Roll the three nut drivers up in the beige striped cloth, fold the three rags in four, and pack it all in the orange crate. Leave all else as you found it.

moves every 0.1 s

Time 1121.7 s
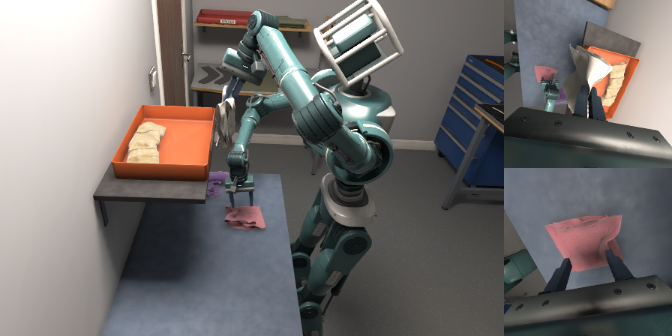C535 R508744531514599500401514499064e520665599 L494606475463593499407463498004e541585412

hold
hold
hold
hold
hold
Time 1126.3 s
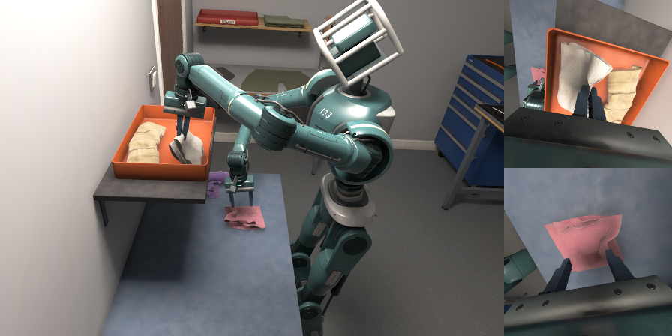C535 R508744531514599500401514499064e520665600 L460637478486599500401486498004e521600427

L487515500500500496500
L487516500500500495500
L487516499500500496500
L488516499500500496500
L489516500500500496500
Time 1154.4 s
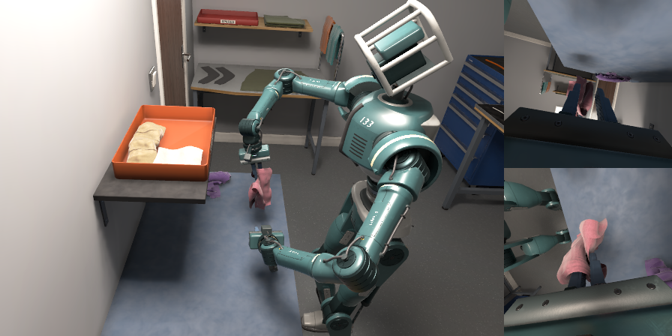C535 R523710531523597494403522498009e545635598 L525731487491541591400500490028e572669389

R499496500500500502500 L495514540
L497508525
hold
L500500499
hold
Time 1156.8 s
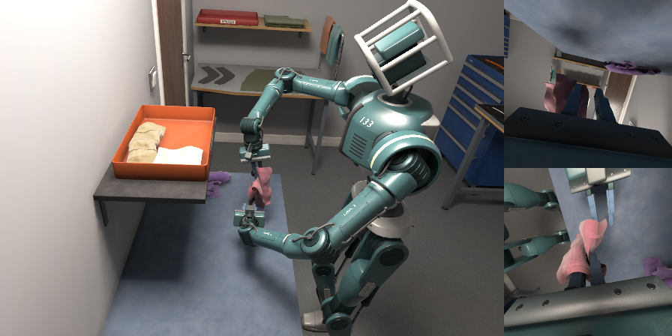C535 R523709531521598494402521498009e545635598 L514733521502524597400500502025e560684420

L501502518
L500501511
hold
hold
L500500499500500500474
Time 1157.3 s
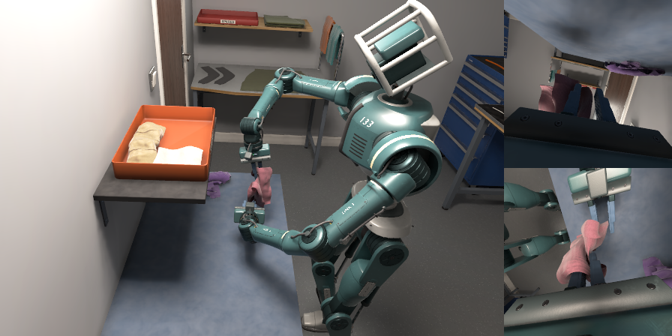C535 R523709531521598494402521498009e545635598 L514733525502524597400500502025e559685424

hold
hold
hold
hold
hold
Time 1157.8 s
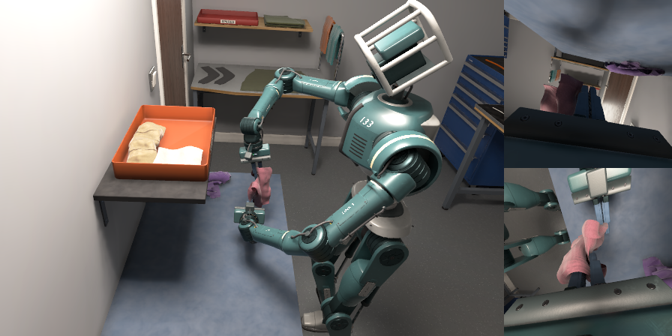C535 R523709531521598494402521498009e545635598 L514733525502524597400500502002e559685424

hold
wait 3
R500504500 L501494493495502501500
R500507500 L501488485490504501500e484472480
R500508500 L500486481488505501500
R500508500 L501487481488505501500
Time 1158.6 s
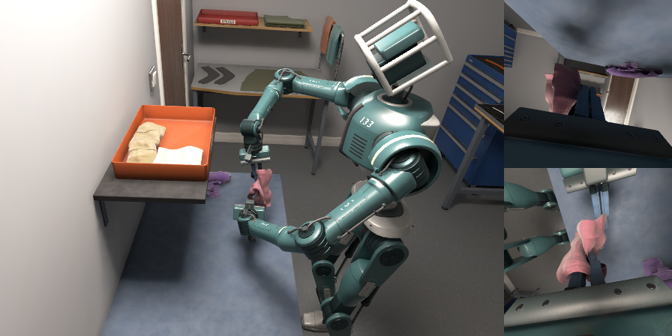C535 R523711531521598494402521498009e545636598 L515729520506536593400499507002e554675417

R500509500 L501487482488505501500
R500509500 L501486482488505501500
R500508500 L501486481488505501500
R500507500500500500536 L501487482489504501500
R500505500 L501492490
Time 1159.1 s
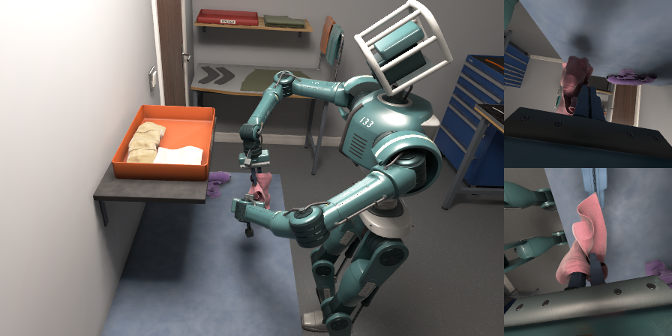C535 R523716531521598494402521498015e545638597 L516722510513556582401500515002e547656410

L500498497498501500500
hold
hold
hold
R500498501
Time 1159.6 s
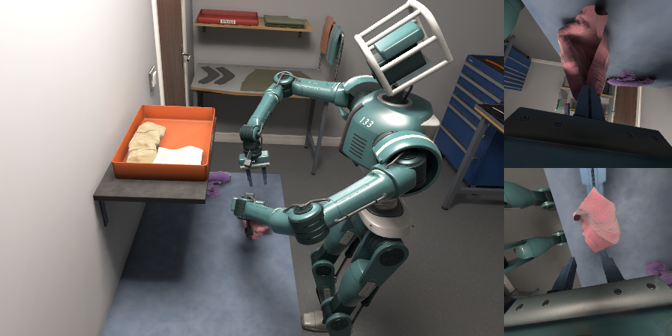C535 R523716531521598494402521498045e545639597 L516721509513557581401500516002e547655410

R500488507
R500477514
R500472517
R500473516499500500500 L500499499499501501500
R499484512496501501500 L501495493497504505500
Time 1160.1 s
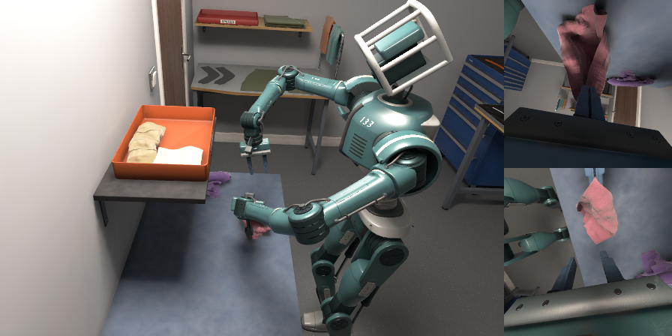C535 R523705537521598493402521498045e549633604 L516721509513558581401500517002e547655410

R499495507493502502500 L502491486495508509500
R500500505492502502500 L502489484494509510500
R499500505492502502500 L502489484493510510500
R499501505492502502500 L501488485493510511500
R499501505492502502500 L501486486494510511500
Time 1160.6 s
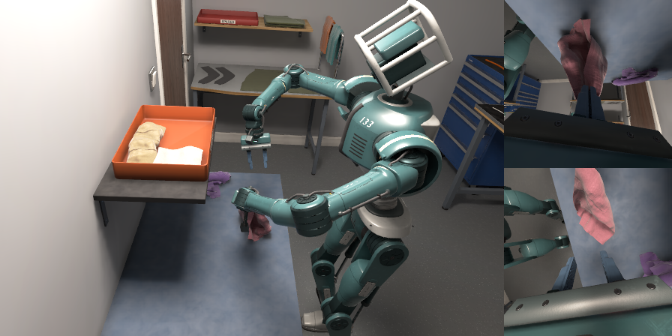C535 R522704541516596478401516499045e556635612 L517716501513569571407483534002e546644406

R499501505492502502500 L501485488494509511500e500473495
R500501504492502502500e512501511 L501485489493509511500
R500502504492502502500 L501485489493510511500
R499502505492502502497 L500484490494510510500
R500503504492502501500 L500484491494509510500
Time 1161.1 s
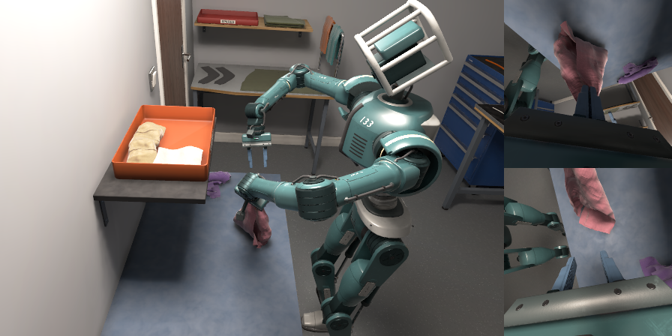C535 R522705543511592463401512500045e564637619 L517707495509579560420470552002e547630404

R500503504492503502500 L500483491493509511500
R499504503492503502500 L500483492493510511500
R499504502492502502500 L499482493494510511500
R499506501492502502500 L498482493494509511500
R500506500492502502500 L499482494493509511500
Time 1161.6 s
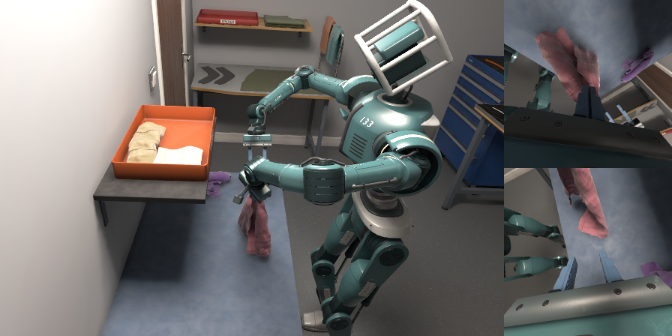C535 R522707545506586449400509503042e570640623 L517698490501587549438462569002e549618403

R500506499492502502500 L499482495493510511500
R500506499492503502500 L499481495494510511500
R500505497492503502500 L499481495494509510500
R500505496492502502500 L499481496493509510500
R500506497492502502500 L498481497493509511500e507479503
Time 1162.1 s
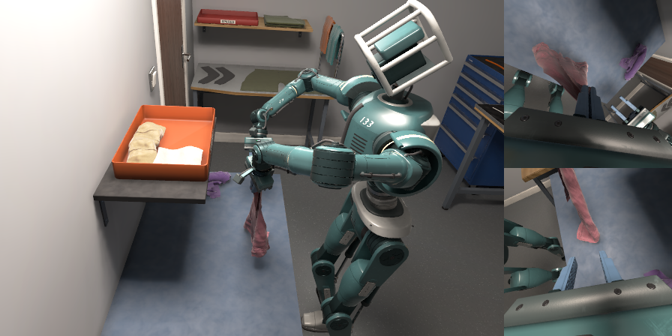C535 R522710543500577436400506506042e575643626 L516687487490592538460461583002e552607404

R500505497492502502500 L498481497494509511500e507481504
R500504496492502503500 L499481498496506507500e507485501
R499505495492503503500 L500481498498503503500
R499505495492503502500 L500481499
R500504495492502502500 L500481499
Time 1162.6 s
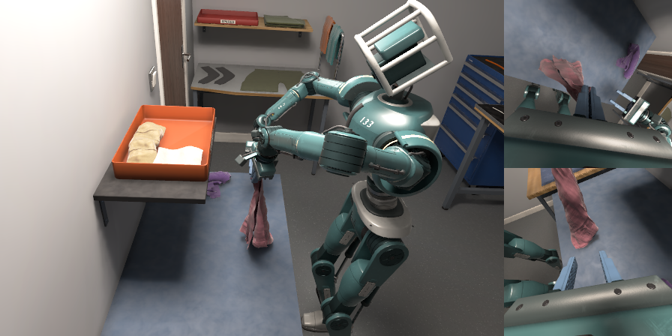C535 R522713541494566425401503510042e578648627 L516677486483593533473463589002e556600404

R500505496492502502500 L500481499
R499505496492502502500 L500481499
R500504495492502502500 L499480500
R500503494492502502497 L499481500
R500504495492502502500 L500481500
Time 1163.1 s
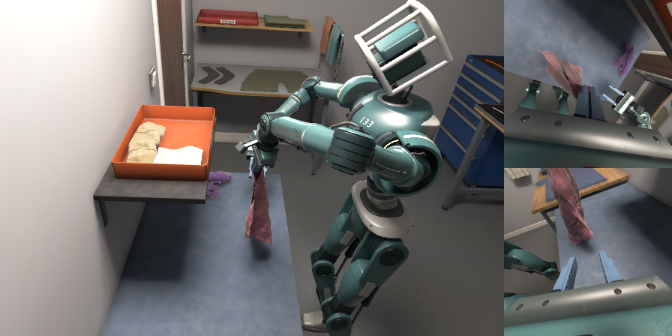C535 R522715538489553416401501514039e581653626 L516666486483593533473463589002e559597402

R500504495493502502500 L500482500e506492500
R500502497496502501500 L500489500
hold
hold
hold
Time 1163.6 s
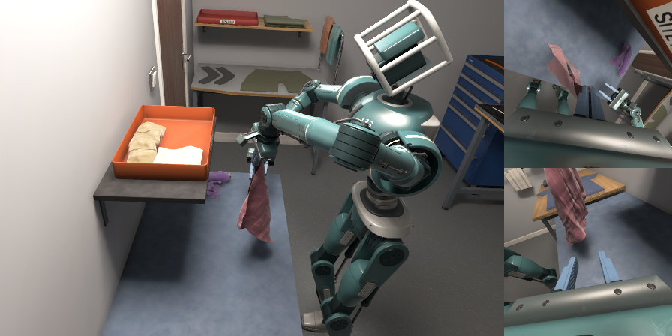C535 R522716537486547413401500516039e582656626 L516661485483593533473463589002e560595402

hold
hold
hold
hold
hold
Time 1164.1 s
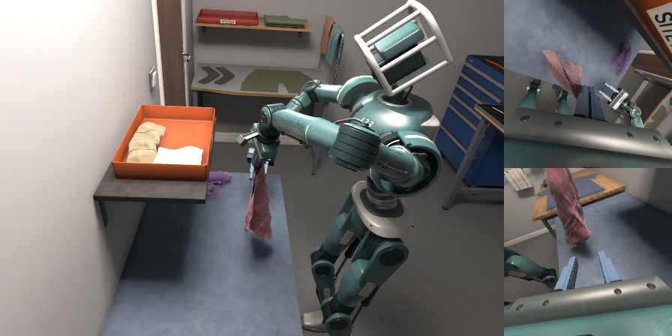C535 R522716537486547413401500516039e582656626 L516661485483593533473463589002e560595402

hold
hold
hold
hold
hold
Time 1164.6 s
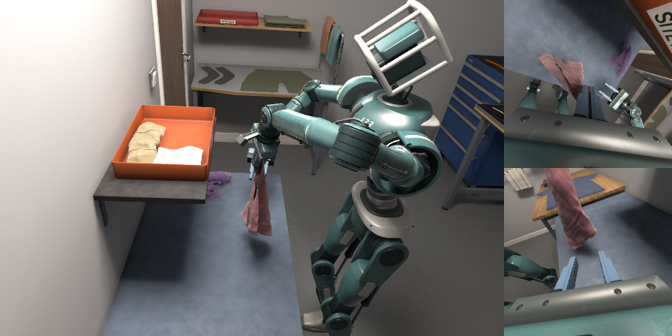C535 R522716537486547413401500516039e582656626 L516661486483593533473463589002e560595402

hold
hold
hold
hold
hold
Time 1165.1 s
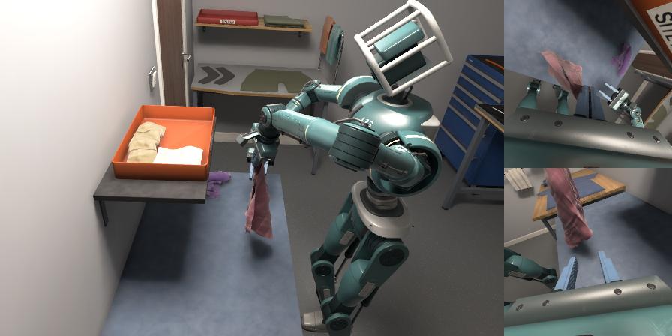C535 R522716537486547413401500516039e582656626 L516661486483593533473463589002e560595402

hold
hold
hold
hold
hold
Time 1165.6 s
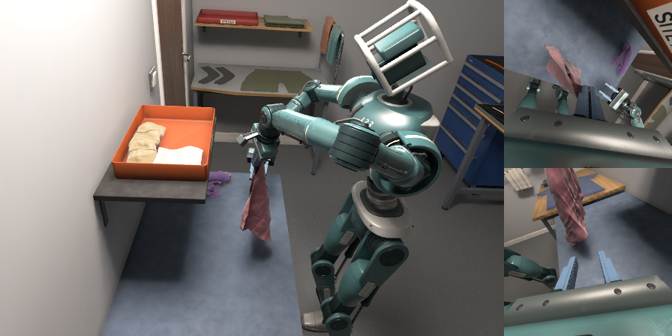C535 R522716537486547413401500516039e582656626 L516661486483593533473463589002e560595402

hold
hold
hold
hold
hold
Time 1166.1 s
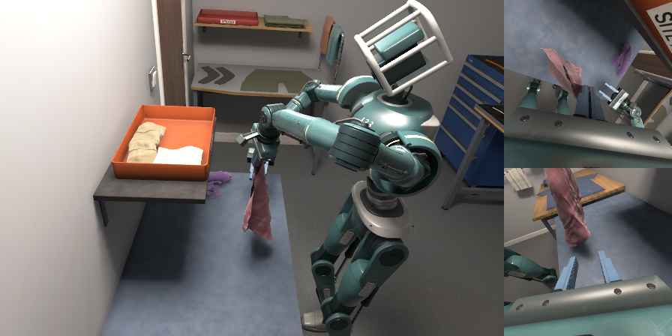C535 R522716537486547413401500516039e582656626 L516661486483593533473463589002e560595402

hold
hold
hold
hold
hold
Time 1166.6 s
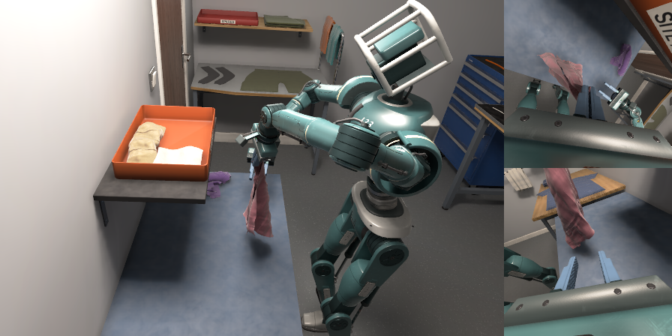C535 R522716537486547413401500516039e582656626 L516661486483593533473463589002e560595402

hold
hold
L500500500500493500500
L500500500500485500500
L500500501499483499500
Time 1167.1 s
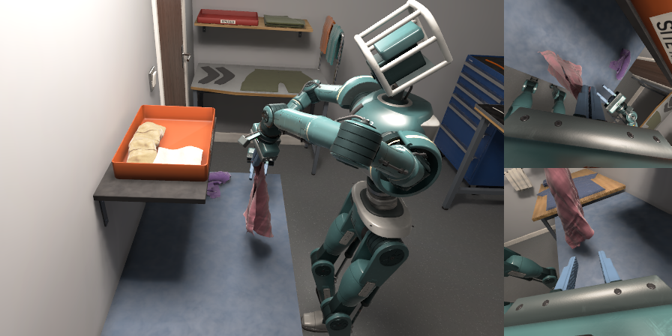C535 R522716537486547413401500516039e582656626 L516661485479593531463463585002e561593403

L500500501499483499500
L500500500500482499500
L501499499500482499500e505484512
L501499500499483499500
L501500501499483499500
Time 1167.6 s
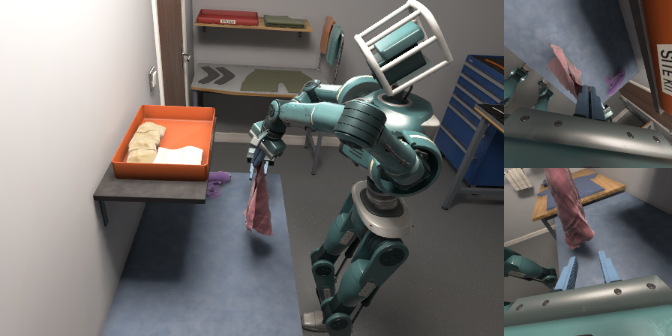C535 R522716537486547413401500516039e582656626 L516661486472594522436465569002e563585410

L500501500500482499500
L500500499500482499500
R500500500 L501499500500482499500
L501500500500482499500
L501500500499483499500
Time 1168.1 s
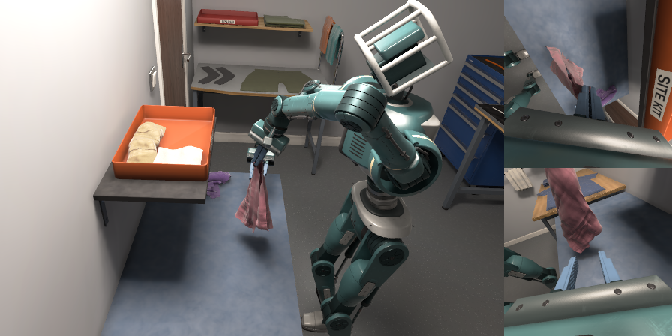C535 R522716537486547413401500516039e582656626 L516661486469594511416467543002e564580418

L501500500499483499500e503489518
L501500500500483499500
L501500500501482499500
L500500500501482499500
L500499500501483499500
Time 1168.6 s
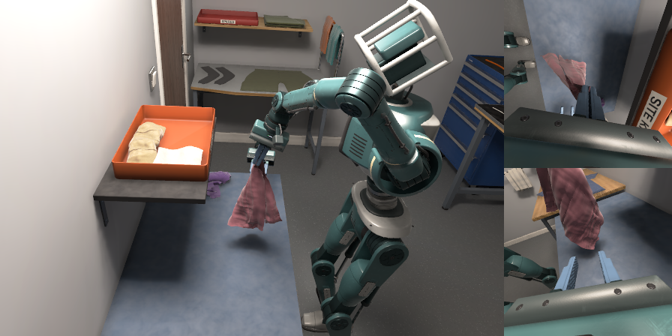C535 R522716537486547413401500516039e582656626 L517662485469595500406469513002e565575426

L500500500501483499500
L501500500501482499500
L501500499500482499500e496502507
L501500500500483499500
L500501500501483499500
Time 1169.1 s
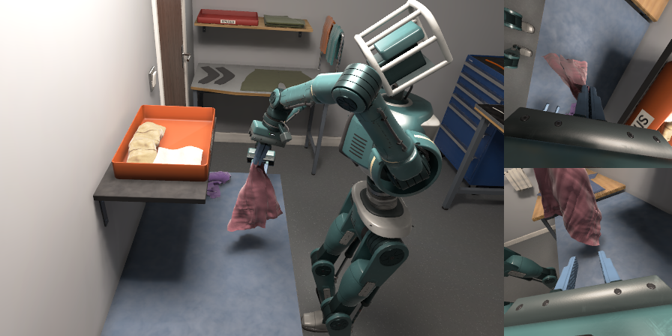C535 R522716537486547413401500516039e582656626 L517662485473596490406471481002e564575432

L500500500501483499500
L501500500501483499500
L501500500500482499500
L501500500500482499500
L501500500501483499500
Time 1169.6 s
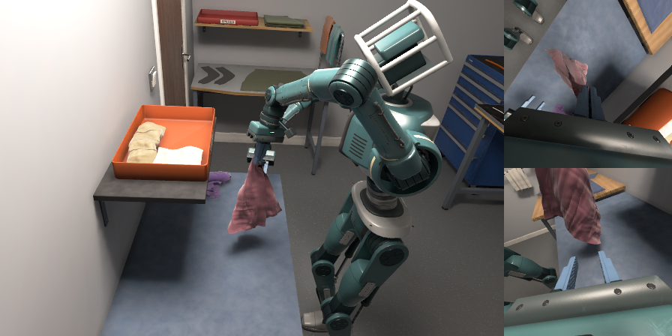C535 R522716537486547413401500516039e582656626 L518662485479596483418473450002e563574437

L501500500501483500500e497502504
L501500500501482500500e494505501
L500500500502483500500
L500501499502483500500
L501501500501482500500e496504502
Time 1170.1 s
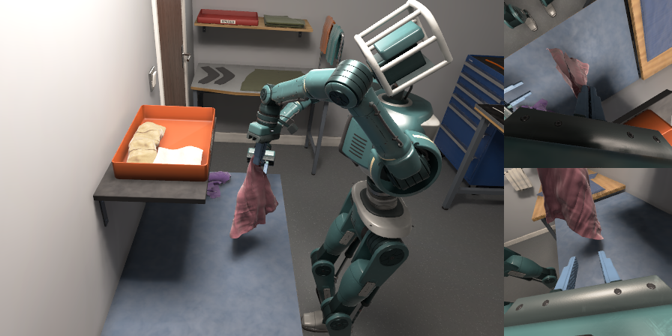C535 R521716537486547413401500516039e582656626 L518662485486597480439475425002e561576439

L501500500501482500500e493507499
L500500500501483500500
L500500500502483500500
L501500500502483500500e496504499
L501500500501482500500e493507496
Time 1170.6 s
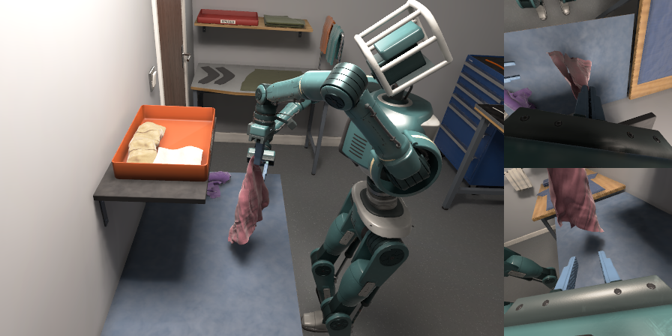C535 R522716537486547413401500516039e582656626 L518662485493597478467477408002e559578439

L501501500501482499500
L501501500502483499500
L501500500502483500500
L501500500501484500500e498502500
L500500500500490500500
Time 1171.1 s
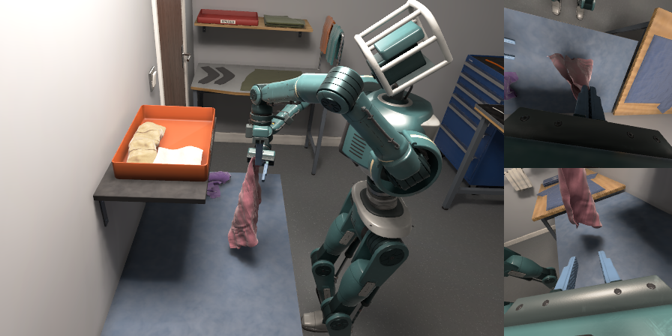C535 R522716537486547413401500516039e582656626 L519662485501598480498480402002e557580439

hold
hold
R500500500
hold
hold
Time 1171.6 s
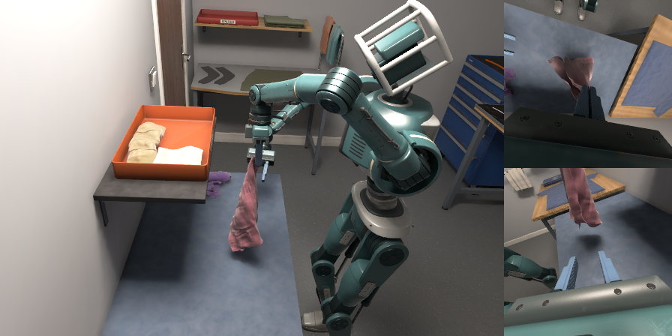C535 R521716537486547413401500516039e582656626 L519662485502598480501480402002e557580439

hold
hold
hold
hold
hold
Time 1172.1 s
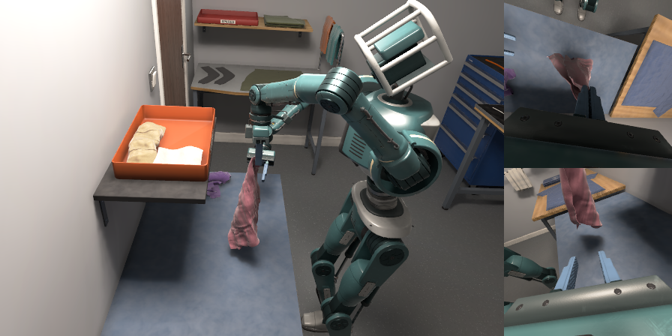C535 R521716537486547413401500516039e582656626 L519662485502598480501480402002e557580439

hold
hold
hold
hold
hold
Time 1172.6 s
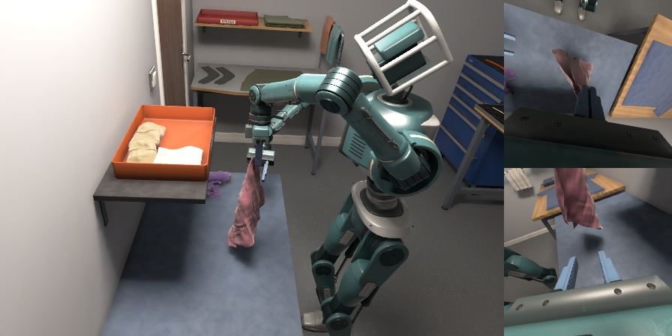C535 R521716537486547413401500516039e582656626 L519662485502598480501480402002e557580439

hold
hold
R502497491497498501500
R505494482494496501500
R506492479493495500500
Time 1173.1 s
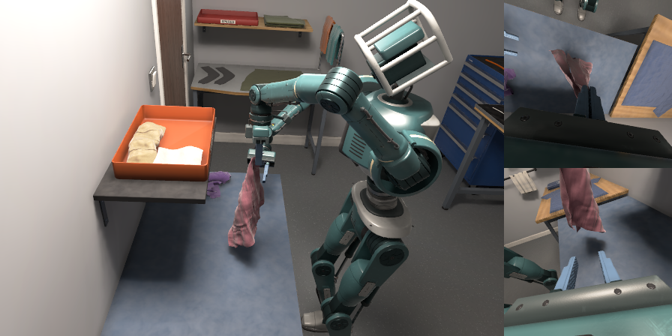C535 R523715533488543411401500513039e581658625 L519662485502598480501480402002e557580439

R506492480493495500497
R506492479493496501500e492507493
R506493480493496501500
R505492480493495501500
R505493481494496501500
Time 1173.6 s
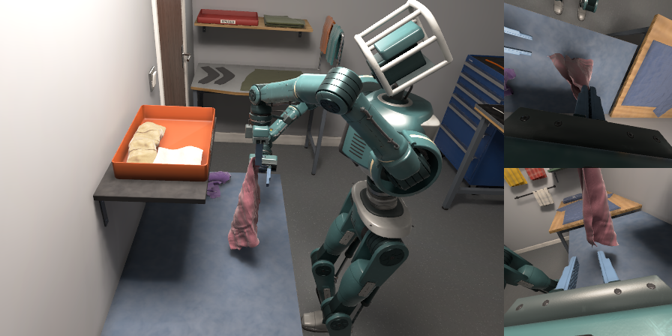C535 R526711522496531405400500504036e577663621 L519662485502598480501480402002e557580439

R504496488496498500500
hold
hold
hold
hold
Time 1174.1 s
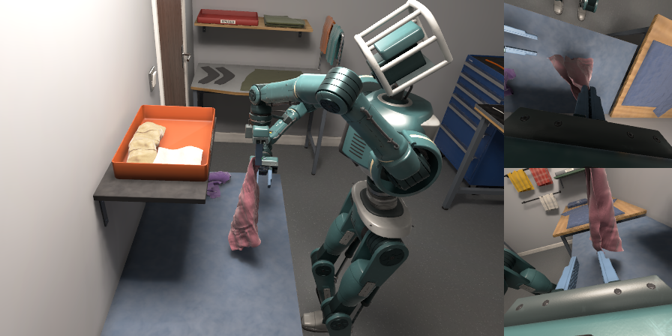C535 R527710519497527404400500503036e577664620 L519662485502598480501480402002e557580439

hold
hold
hold
hold
hold
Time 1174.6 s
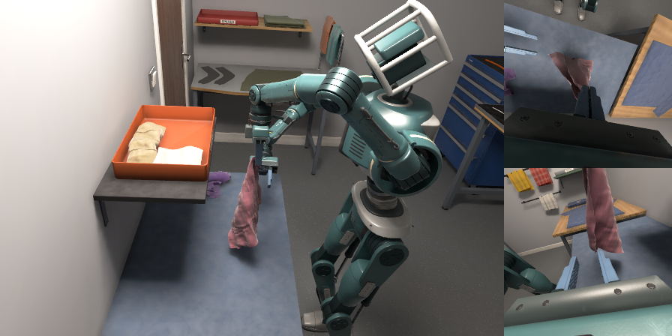C535 R527710519497527404400500503036e577664620 L519662485502598480501480402002e557580439

hold
hold
hold
hold
hold
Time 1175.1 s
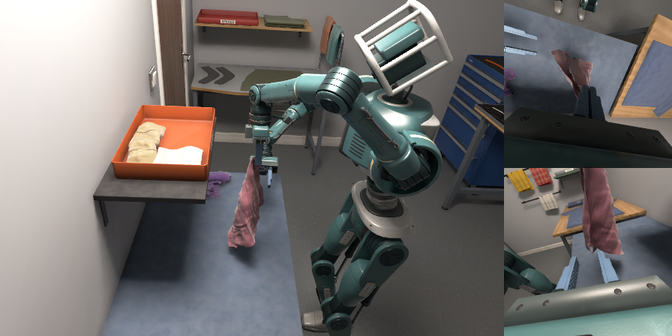C535 R527710519497527404400500503036e577664620 L519662485502598480501480402002e557580439

hold
R499500499500500500513
R497500494
R495500488500500500512
R495500485
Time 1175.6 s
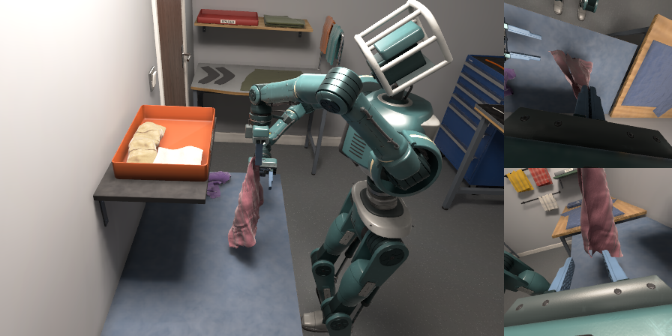C535 R525710515498527404400500503052e575665618 L519662485502598480501480402002e557580439

R496501484
R497502484
R499502485
R500503485
R500503486
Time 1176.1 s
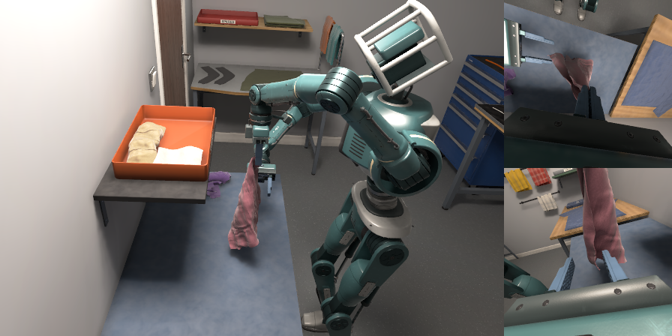C535 R524711507497527404400500503052e570668614 L519662485502598480501480402002e557580439

R500501491
R499500497
hold
R500500500500500500460
R500500500500500500460
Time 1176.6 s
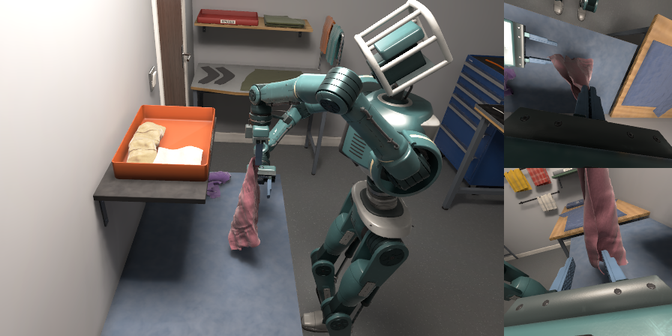C535 R524711505497527404400500503050e569669612 L519662485502598480501480402002e557580439

R500500500500500500460
R500500500500500500460
hold
hold
hold
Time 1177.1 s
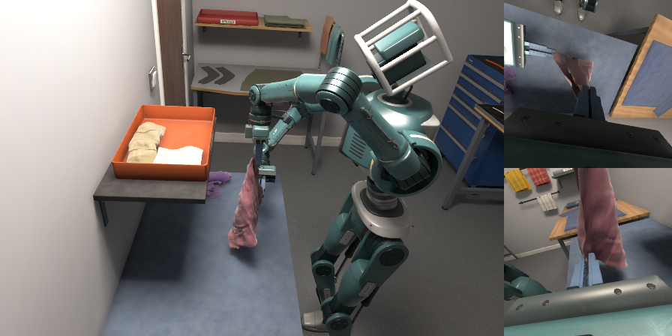C535 R524711505497527404400500503002e569669612 L519662485502598480501480402002e557580439

hold
hold
hold
hold
hold
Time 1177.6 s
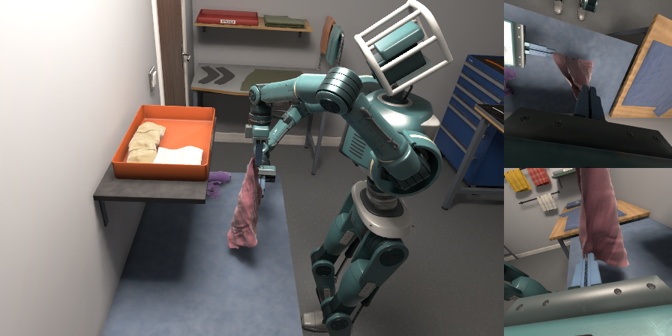C535 R524711505497527404400500503002e569669612 L519662485502598480501480402002e557580439

hold
hold
hold
hold
hold
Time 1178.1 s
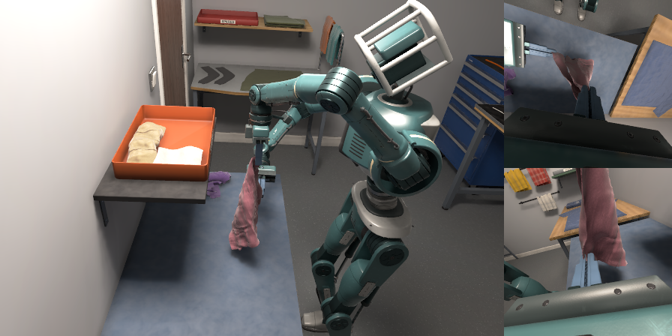C535 R524711505497527404400500503002e569669612 L519662485502598480501480402002e557580439

hold
hold
hold
hold
hold
